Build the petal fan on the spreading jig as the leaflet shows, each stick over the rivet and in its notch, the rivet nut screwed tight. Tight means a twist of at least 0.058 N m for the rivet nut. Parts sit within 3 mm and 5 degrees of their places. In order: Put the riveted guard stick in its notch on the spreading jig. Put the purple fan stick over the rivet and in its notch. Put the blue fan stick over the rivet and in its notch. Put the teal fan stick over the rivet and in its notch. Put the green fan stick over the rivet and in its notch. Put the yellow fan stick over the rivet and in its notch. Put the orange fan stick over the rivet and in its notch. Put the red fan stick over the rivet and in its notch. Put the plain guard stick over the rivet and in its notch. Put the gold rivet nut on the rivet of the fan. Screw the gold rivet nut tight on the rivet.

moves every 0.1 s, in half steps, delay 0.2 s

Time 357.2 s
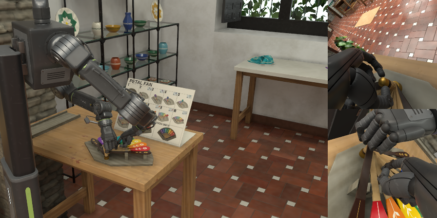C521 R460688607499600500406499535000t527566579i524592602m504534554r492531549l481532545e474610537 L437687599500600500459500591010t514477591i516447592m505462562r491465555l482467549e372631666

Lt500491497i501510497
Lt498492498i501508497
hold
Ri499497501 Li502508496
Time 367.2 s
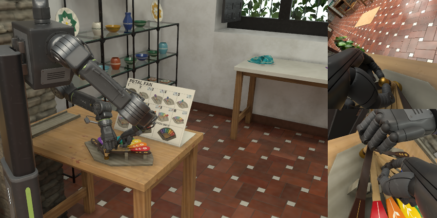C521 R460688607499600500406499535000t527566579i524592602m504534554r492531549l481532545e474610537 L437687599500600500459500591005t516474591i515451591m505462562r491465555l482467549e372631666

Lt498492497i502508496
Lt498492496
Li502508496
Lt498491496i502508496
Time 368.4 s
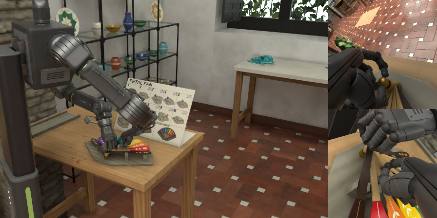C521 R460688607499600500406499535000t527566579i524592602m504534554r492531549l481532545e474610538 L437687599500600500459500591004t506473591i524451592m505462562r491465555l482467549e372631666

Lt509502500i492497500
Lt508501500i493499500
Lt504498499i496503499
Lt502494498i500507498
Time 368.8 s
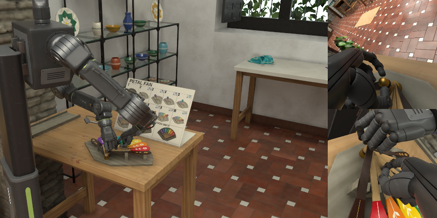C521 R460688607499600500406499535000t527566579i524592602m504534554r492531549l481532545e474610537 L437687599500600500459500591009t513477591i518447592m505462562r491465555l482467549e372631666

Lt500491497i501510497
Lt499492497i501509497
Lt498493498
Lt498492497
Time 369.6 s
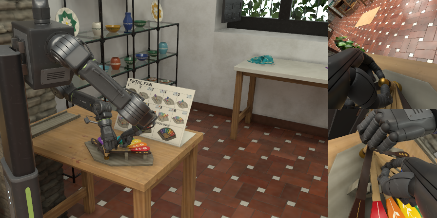C521 R460688607499600500406499535000t527566579i524592602m504534554r492531549l481532545e474610537 L437686599500600500459500591004t513474591i516451592m505462562r491465555l482467549e372631666

Ri499497502 Lt499491497i501508497
Lt500491496i499508496
Lt498499500i502501500
Ri499496501 Lt497502500i503498500
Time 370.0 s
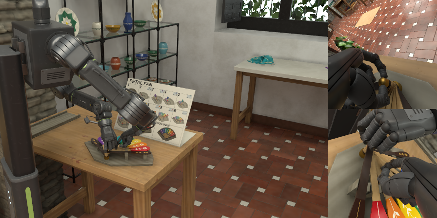C521 R460688607499600500406499535000t527566579i524592602m504534554r492531549l481532545e474610537 L437686599500600500459500591002t509473591i521453592m505462562r491465555l482467549e372631666

Ri499495501 Lt496503500i503496500
Ri499496501 Lt500502499i501496499
Ri500497501 Lt504502500i496496500
Lt508502500i492497500
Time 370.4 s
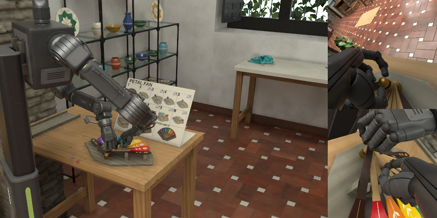C521 R460688607499600500406499535000t527566579i524592602m504534554r492531549l481532545e474610537 L437687599500600500459500591005t506474591i524451592m505462562r491465555l482467549e372631666

Lt509502500i492498500
Lt506500499i495501499
Lt503496499i499505499
Lt501492498i501509498
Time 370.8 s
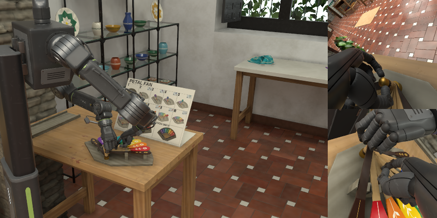C521 R460688607499600500406499535000t527566579i524592602m504534554r492531549l481532545e474610537 L437687599500600500459500591009t515476591i516447592m505462562r491465555l482467549e372631666

Lt500491498i501509498
Lt498493498i501508497
Lt498492497
Lt498492497i502508496
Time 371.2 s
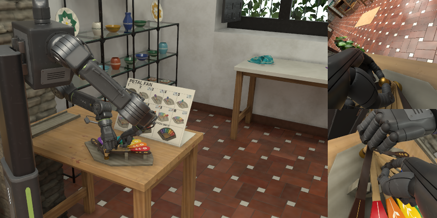C521 R460688607499600500406499535000t527566579i524592602m504534554r492531549l481532545e474610537 L437686599500600500459500591005t516474591i515451592m505462562r491465555l482467549e372631666

hold
Lt498492496i502508496
Lt498491496i502508496
Ri499496501
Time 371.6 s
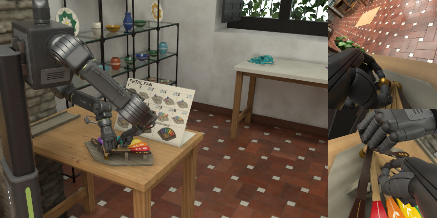C521 R460688607499600500406499535000t527566579i524592602m504534554r492531549l481532545e474610537 L437686599500600500459500591004t513474591i516452592m505462562r491465555l482467549e372631666

hold
L498500500t500491497i499508496
Lt497501500i504500500
Lt496502500i505497500
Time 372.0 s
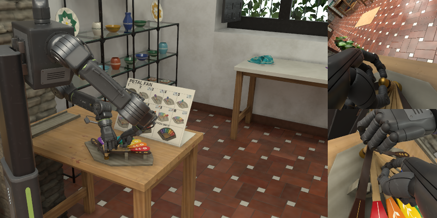C521 R460688607499600500406499535000t527566579i524592602m504534554r492531549l481532545e474610537 L437687599500600500459500591003t510473591i520453592m505462562r491465555l482467549e372631666

Lt498503500i503496500
Lt502503500i498496500
Ri500496502 Lt507503500i494496500
Lt509502500i492497500
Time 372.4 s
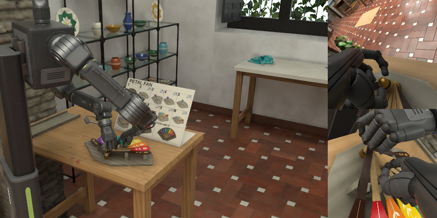C521 R460688607499600500406499535000t527566579i524592602m504534554r492531549l481532545e474610537 L437687599500600500459500591006t506475591i524450592m505462562r491465555l482467549e372631666

Li494499500
Lt504497499i497504499
Lt501493498i499508498
Lt501490497i501510497
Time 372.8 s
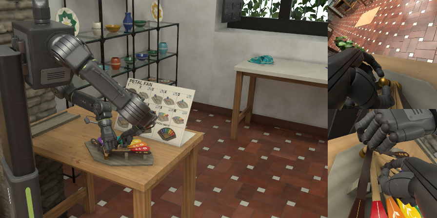C521 R460688607499600500406499535000t527566579i524592602m504534554r492531549l481532545e474610537 L437687599500600500459500591010t515477591i516447592m505462562r491465555l482467549e372631666

Lt498492498i501508498
hold
Li502508497
Lt498492496i502508496
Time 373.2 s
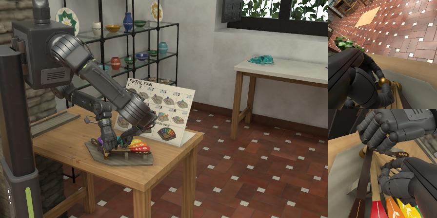C521 R460688607499600500406499535000t527566579i524592602m504534554r492531549l481532545e474610537 L437687599500600500459500591005t515474591i515451592m505462562r491465555l482467549e372631666

Li502508496
Lt499491496i502508496
Ri499497501 Lt499491497
Li500508496
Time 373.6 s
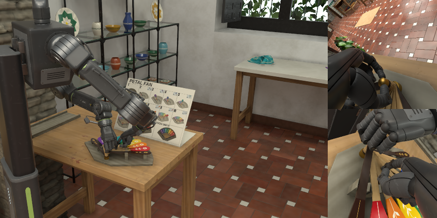C521 R460688607499600500406499535000t527566579i524592602m504534554r492531549l481532545e474610537 L437687599500600500459500591004t512473591i518452592m505462562r491465555l482467549e372631666

Lt500491497
Lt498500500i502500500
Lt496502500i503498500
Li504497500
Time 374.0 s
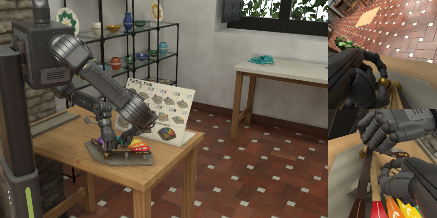C521 R460688607499600500406499535000t527566579i524592602m504534554r492531549l481532545e474610537 L437687599500600500459500591002t509472591i521453592m505462562r491465555l482467549e372631666

Lt500502499i500496500
Ri500496501 Lt505503499i496496500
Lt509503500i492496500
Lt508502500i492498500
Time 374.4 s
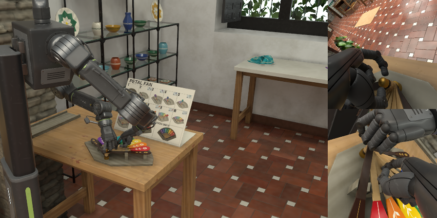C521 R460688607499600500406499535000t527566579i524593602m504534554r492531549l481532545e474610537 L437687599500600500459500591006t507475591i523449592m505462562r491465555l482467549e372631666

Lt505499500i495502500
Lt502495499i499507499
Lt501491498i502510497
Lt499491498i502509497
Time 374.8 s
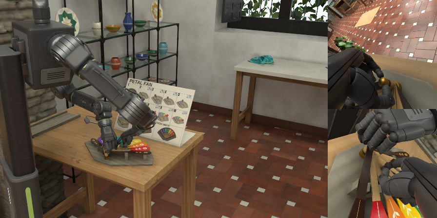C521 R460688607499600500406499535000t527566579i524592602m504534554r492531549l481532545e474610537 L437687599500600500459500591008t516476591i515448592m505462562r491465555l482467549e372631666

hold
Lt498492497
Li501508496
Lt498492497
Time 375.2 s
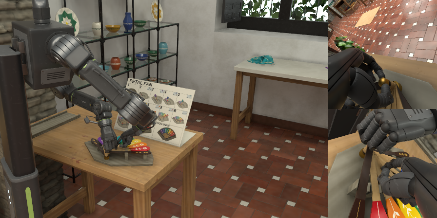C521 R460688607499600500406499535000t527566579i524592602m504534554r492531549l481532545e474610537 L437687599500600500459500591004t515474591i516451592m505462562r491465555l482467549e372631666

Li502508496
Lt499491497
Li500508496
hold
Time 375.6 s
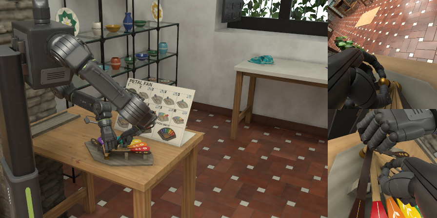C521 R460688607499600500406499535000t527566579i524592602m504534554r492531549l481532545e474610537 L437687599500600500459500591003t511473591i519452592m505462562r491465555l482467549e372631666

Lt498499500i502501500
Lt497501500i504499500
Lt496502499i505497499
Lt498502499i501497499
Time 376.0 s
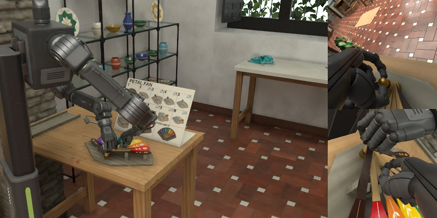C521 R460688607499600500406499535000t527566579i524592602m504534554r492531549l481532545e474610537 L437687599500600500459500591003t509473592i521453592m505462562r491465555l482467549e372631666

Ri499496502 Lt503503499i497496500
Lt507503500i493497501
Lt509502500i492497500
Lt507500500i495500500
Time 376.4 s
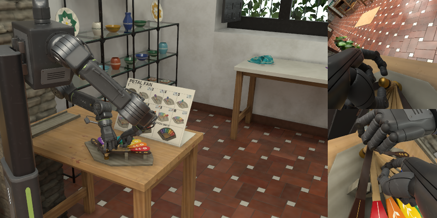C521 R460688607499600500406499535000t527566579i524592602m504534554r492531549l481532545e474610537 L437687599500600500459500591008t508475591i522448592m505462562r491465555l482467549e372631666

Ri499497501 Lt503497499i498504499
Lt501493498i500509498
Lt500491498i501510497
Ri499496501 Lt498492498i501508497
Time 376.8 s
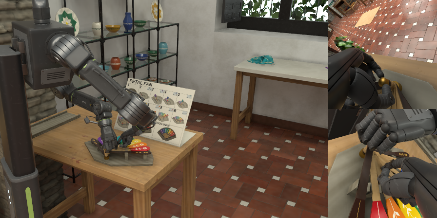C521 R460688607499600500406499535000t527566579i524592602m504534554r492531549l481532545e474610537 L437687599500600500459500591007t516475590i516449591m505462562r491465555l482467549e372631666

hold
Li502508496
Lt498492497
Li502508496
